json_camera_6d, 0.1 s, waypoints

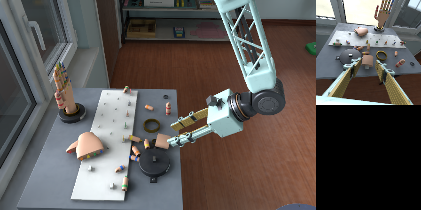R 68 102 904, -71 38 59, 21 -69 69, 60. Base. Camera 1544, 1 -74 -67
{"arm": {"position": [0.068, 0.102, 0.904], "rotation": [-0.673, -0.614, -0.413, 0.206, -0.692, 0.692], "gripper": 0.060}, "base": [0.000, 0.000, 0.000]}

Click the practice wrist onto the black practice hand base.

{"arm": {"position": [0.064, 0.114, 0.917], "rotation": [-0.675, -0.609, -0.417, 0.198, -0.693, 0.693], "gripper": 0.060}, "base": [0.000, 0.000, 0.000]}
